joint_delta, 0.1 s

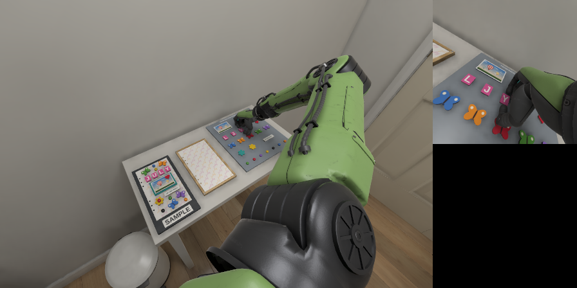R joints -54 97 72 12 115, 398 -619 -3, 3 10 -99, 95 -30 0, 17, tips 17 24 107, 17 70 108, 6 43 74, -10 40 66. Torso joints 655. Base. Head -51 48. Camera 99 -62 600, 42 -52 -75, -78 -63 0

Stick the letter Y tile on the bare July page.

R500499500500499493t501504500i501495500m500500500r500500499 B500500500 E501500
